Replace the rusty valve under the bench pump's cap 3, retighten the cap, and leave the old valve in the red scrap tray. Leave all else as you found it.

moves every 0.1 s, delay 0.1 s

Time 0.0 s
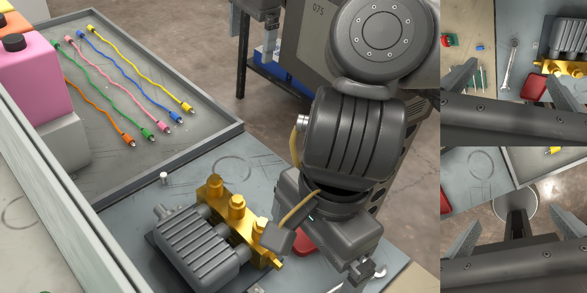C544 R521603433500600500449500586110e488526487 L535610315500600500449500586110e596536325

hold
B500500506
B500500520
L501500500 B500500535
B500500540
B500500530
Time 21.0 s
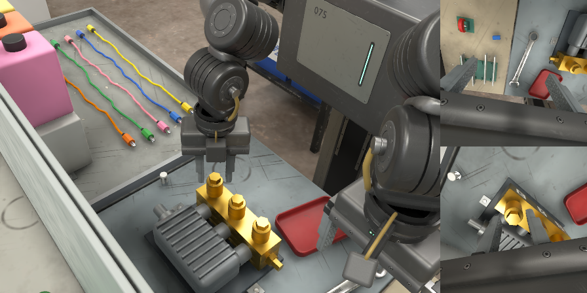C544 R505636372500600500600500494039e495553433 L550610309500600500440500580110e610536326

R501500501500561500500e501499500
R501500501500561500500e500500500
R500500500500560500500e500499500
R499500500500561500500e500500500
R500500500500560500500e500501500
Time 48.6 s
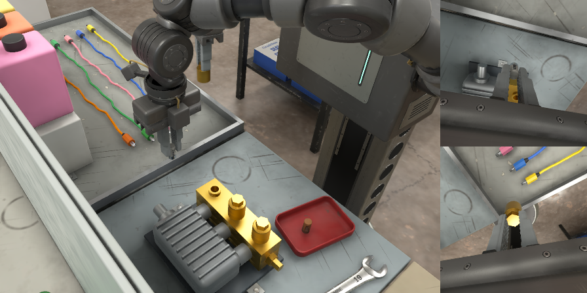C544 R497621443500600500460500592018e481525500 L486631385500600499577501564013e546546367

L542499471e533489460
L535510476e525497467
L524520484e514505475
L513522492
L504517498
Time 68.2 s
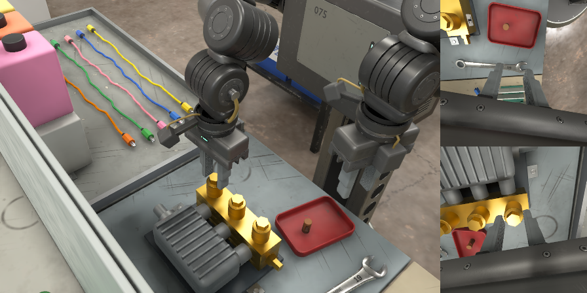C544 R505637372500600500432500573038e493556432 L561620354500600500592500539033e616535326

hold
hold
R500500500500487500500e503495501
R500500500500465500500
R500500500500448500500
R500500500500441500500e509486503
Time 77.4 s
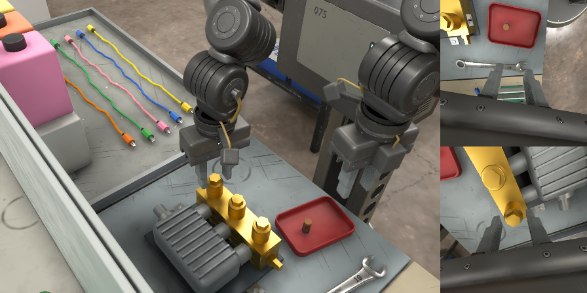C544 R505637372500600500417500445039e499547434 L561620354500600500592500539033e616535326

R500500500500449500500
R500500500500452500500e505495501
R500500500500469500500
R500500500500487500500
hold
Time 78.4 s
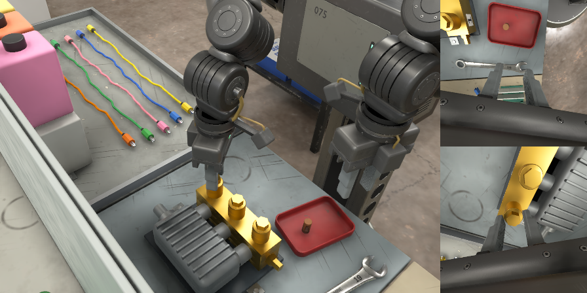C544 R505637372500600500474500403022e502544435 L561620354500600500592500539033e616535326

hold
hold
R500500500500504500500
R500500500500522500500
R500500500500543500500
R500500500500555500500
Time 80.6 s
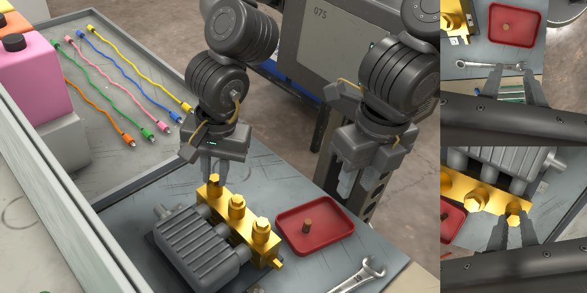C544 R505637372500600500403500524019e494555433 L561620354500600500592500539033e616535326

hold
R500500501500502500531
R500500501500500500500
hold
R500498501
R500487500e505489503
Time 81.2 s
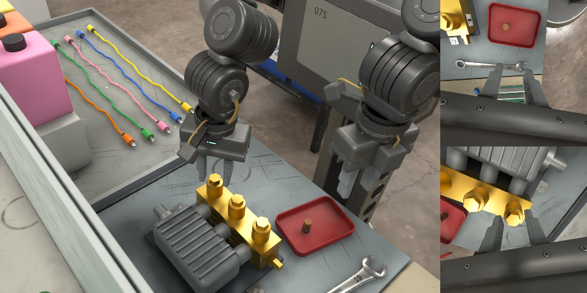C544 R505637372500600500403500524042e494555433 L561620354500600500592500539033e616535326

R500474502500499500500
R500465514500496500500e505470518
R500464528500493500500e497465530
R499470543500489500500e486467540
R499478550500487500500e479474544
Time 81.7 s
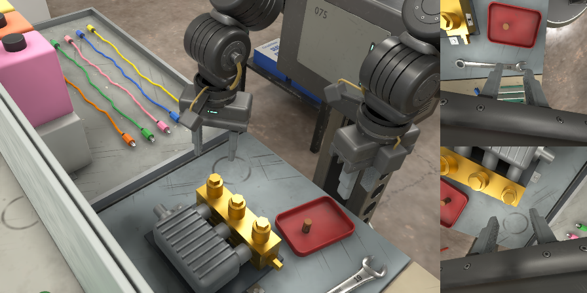C544 R505624379500600500402500518050e495544440 L561620353500600500592500539033e616535326

R499484552500486499500e477481545
R499485549501487499500e481483544
R500488540501489500500
R500491529501492500500
R500495516
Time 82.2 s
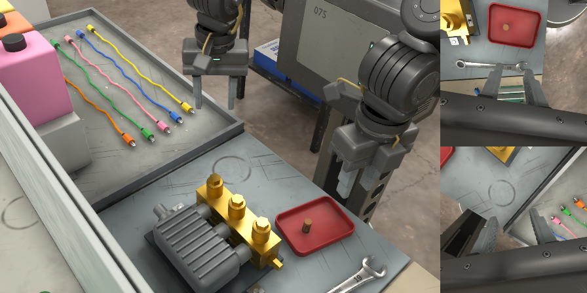C544 R504616402500600500400500497050e486534461 L561620354500600500592500539033e616535326

hold
hold
R500501499500500500500
hold
hold
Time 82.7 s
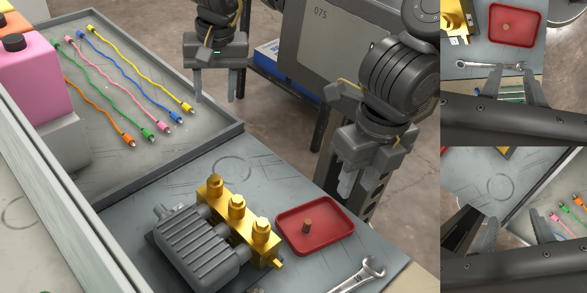C544 R504615405500600500400500495050e484533464 L561620353500600500592500539033e616535326

hold
hold
hold
hold
hold
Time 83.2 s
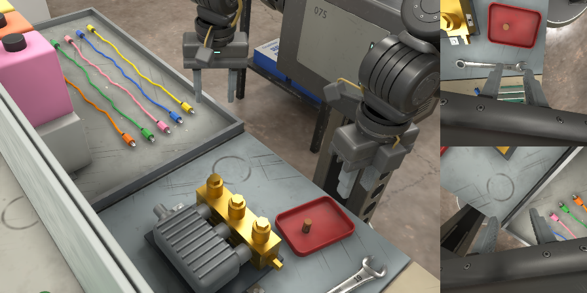C544 R504615405500600500400500495050e484533464 L561620354500600500592500539033e616535326

hold
hold
hold
hold
hold
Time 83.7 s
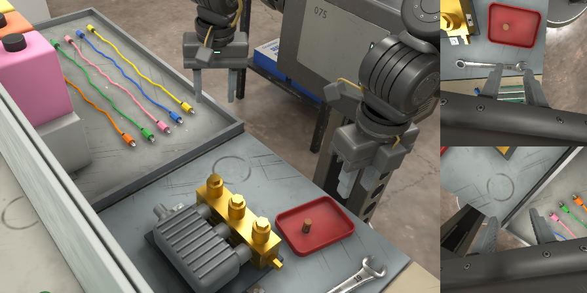C544 R504615405500600500400500495050e484533464 L561620354500600500592500539033e616535326

done
